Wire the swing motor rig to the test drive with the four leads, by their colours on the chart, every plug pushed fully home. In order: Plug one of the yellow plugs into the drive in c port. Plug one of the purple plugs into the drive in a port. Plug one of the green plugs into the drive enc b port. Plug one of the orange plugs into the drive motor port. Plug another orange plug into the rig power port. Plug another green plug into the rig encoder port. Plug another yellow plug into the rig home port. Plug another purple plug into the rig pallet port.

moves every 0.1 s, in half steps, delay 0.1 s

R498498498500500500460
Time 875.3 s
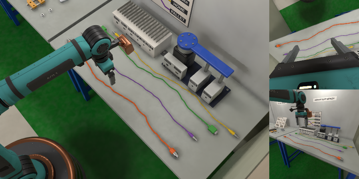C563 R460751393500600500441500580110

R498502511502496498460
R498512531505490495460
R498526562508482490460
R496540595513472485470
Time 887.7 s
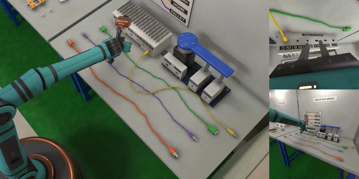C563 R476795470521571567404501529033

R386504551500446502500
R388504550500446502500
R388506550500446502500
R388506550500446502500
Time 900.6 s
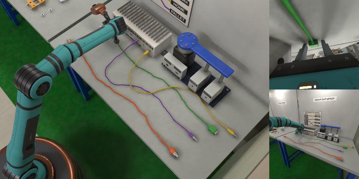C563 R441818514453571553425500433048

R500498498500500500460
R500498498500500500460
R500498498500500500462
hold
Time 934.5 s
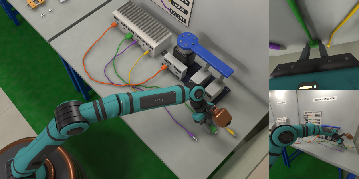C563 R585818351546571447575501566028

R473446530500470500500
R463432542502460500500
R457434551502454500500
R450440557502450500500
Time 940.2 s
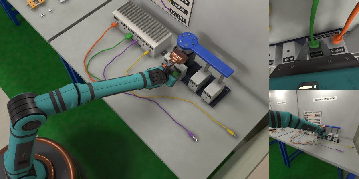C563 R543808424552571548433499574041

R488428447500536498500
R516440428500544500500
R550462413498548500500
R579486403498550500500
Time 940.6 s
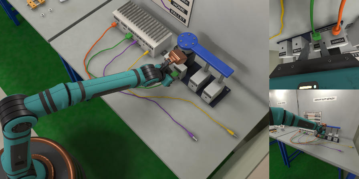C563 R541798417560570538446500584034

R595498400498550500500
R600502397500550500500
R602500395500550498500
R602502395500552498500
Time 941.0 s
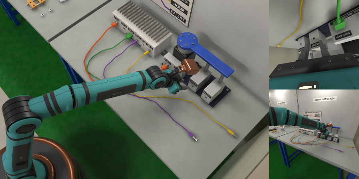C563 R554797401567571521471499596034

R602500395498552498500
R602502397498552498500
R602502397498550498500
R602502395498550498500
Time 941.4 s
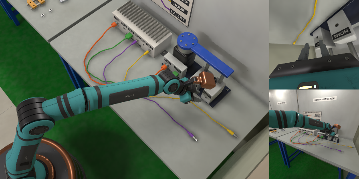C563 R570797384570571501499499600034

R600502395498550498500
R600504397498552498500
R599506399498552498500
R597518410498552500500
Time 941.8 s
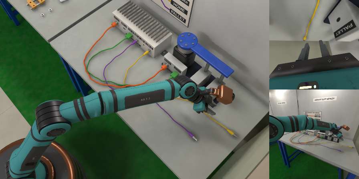C563 R587798367568571481527500596034

R593530421498548500500
R575542447500542500500
R557548469498534498500
R534536485498522498500
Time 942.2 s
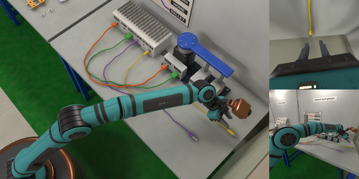C563 R602802354560571464552500586034

R517522495
hold
R498500500500502500500
R498498500
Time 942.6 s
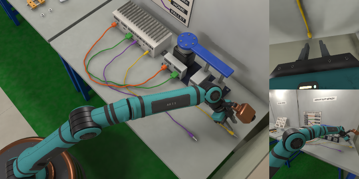C563 R607807352557571457560500580034

hold
hold
hold
hold
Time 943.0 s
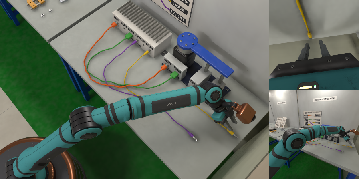C563 R607808352556571457560500580034

hold
R496496501
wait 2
R498506488500508500500
R501518475500516500500
R504532469500518500500
R507538472500514500500
R504538481
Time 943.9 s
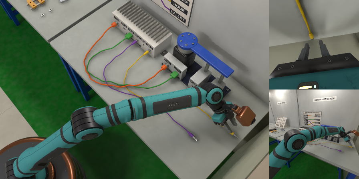C563 R607810349553571454565500576034

R504534489500504498500
R501526494
R502516498
hold
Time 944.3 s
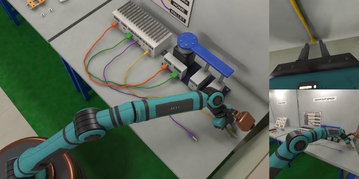C563 R608817346552571452568500574034

R498500500
R498498500500500500465
hold
hold
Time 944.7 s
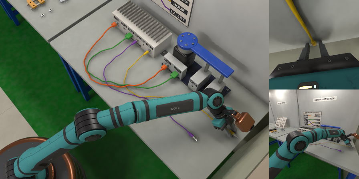C563 R608818346552571452568500573020

hold
R496494499500498500500
R489482494500492500500
R479464486500482500500
R465442478500470500500
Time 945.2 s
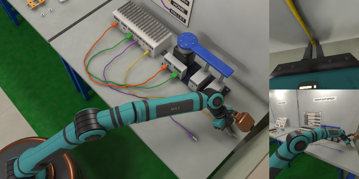C563 R608818346552571453567500574013

R455426476500460500500
R445428488500454500500
R438440504500450500500
R431456532502450500500
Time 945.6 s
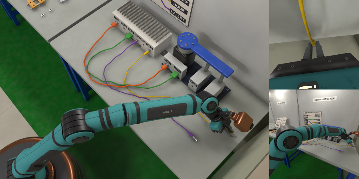C563 R602808342560571463552501586013

R424472551502450500500
R420482571502450500500
R418490581500448500500
R415494586500448500500
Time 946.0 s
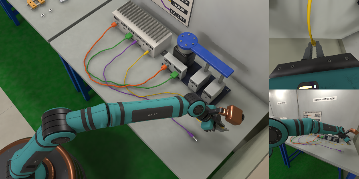C563 R591803349568571481526500597013

R415496588502448500500
R415496586502448502500
R415496588502448502500
R415496588500448502500
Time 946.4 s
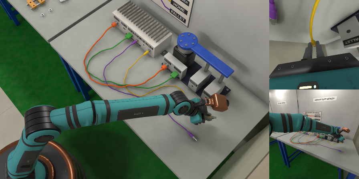C563 R578803363571570501497501600013

R414496590502448500500
R413496588502448500500
R415496588502448500500
R419500587500448502500
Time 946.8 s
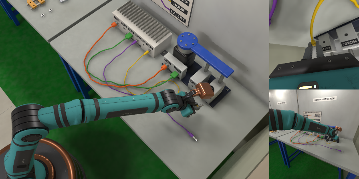C563 R565803378568570522469501595013

R427504587500448502500
R452514579500452502500
R481524569502458502500
R506524554502468502500
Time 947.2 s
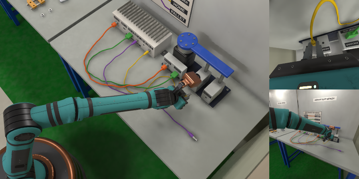C563 R553803391559571539444501583013

R521518543502480502500
R520506529
R512500518
hold
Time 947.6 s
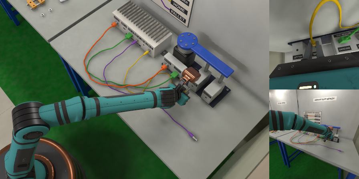C563 R555807399552571548433500574013

hold
hold
hold
R503496504
R505496507
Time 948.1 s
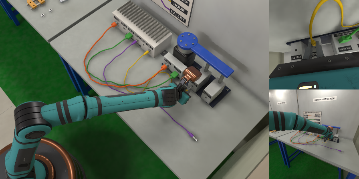C563 R556807400552571548433500574013

R508496511
R508498511
R508496511
R510496510
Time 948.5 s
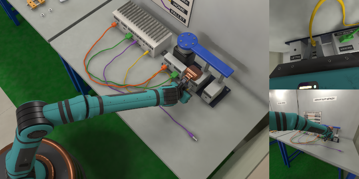C563 R558807401552571548433500574013

R511496514
R513496516
R516496517
R516496517
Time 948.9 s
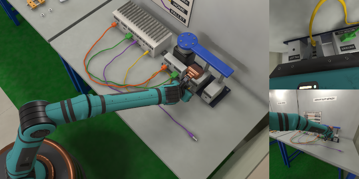C563 R560807403552571548432500574013

R515496515
R513496516
R508496511
hold
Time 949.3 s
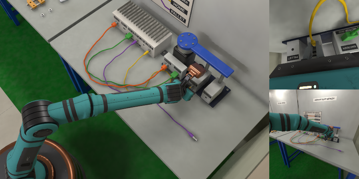C563 R561807404551572547432500574013

hold
R503496504
R498496498
R495496497
hold
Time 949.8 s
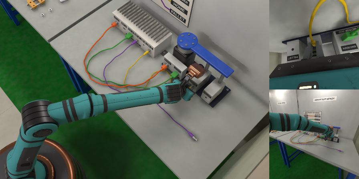C563 R561807404552571547432500574013

hold
hold
R496496501500500500514
hold
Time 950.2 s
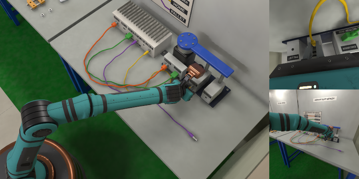C563 R561807404552571548433500574017

hold
hold
R493488495500502500500
R488472488500508500500
R477452474500520500500
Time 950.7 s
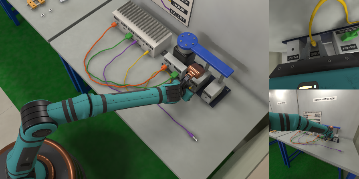C563 R561807404552571548433500574027

R470436461500532500500
R470438449500542498506
R476452439500546498500
R485472436500550498500
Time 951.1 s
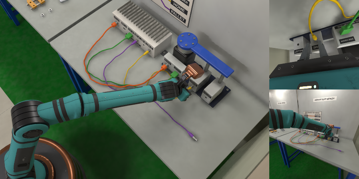C563 R557799399558571540444499583033

R493486434500550500500
R498496435498552500500
R498500435498550500500
R498502435498552500500
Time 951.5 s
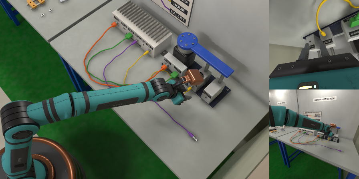C563 R555796388567571523469499595033

R498502435498552498500
R500502435498552498500
R500502435498552498500
R497504433498552500500
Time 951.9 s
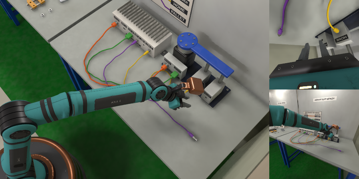C563 R555797378571571503497500600033

R497504433498552500500
R498504435498550500500
R498504435498550500500
R500506437500552500500
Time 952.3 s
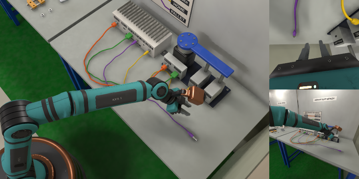C563 R555798367568571483525500597033

R500510439498552500500
R503518442498552500500
R504526448498552500500
R508534456498550500500
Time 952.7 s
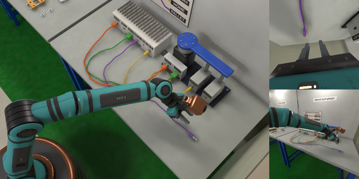C563 R555799357561571464551499586033

R510540466498546500500
R512538477498536500500
R508526486
R503512493500512500500
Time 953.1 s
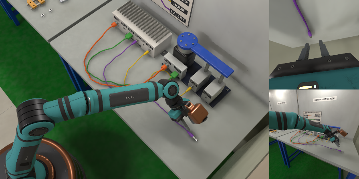C563 R557805351550571450571500570033

hold
hold
hold
hold
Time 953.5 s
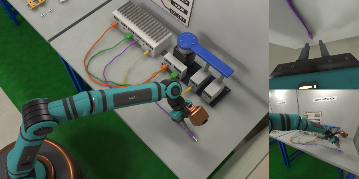C563 R557807350547571447575500566033

hold
R501508485
R504520471
R507532464500498500500
R506538468
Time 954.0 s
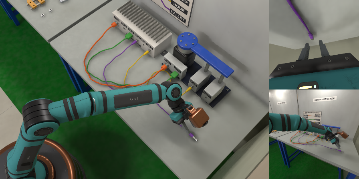C563 R558809347547571447575500566033

R506538480
R504538487
R503528495
R500516498
